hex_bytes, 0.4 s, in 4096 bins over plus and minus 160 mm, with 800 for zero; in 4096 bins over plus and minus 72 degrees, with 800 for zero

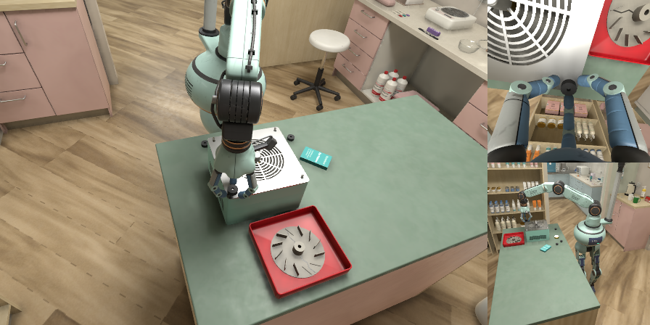R 13 557 423, 0 100 0, -2 0 -100, 32, tips 0 -24 146, 21 12 147, -21 12 146. Base. Camera 1560, 5 74 67, 100 -7 0

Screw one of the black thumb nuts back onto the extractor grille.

8008008008057FA2ADD4980082D8007C27D480082F7E4801800800800
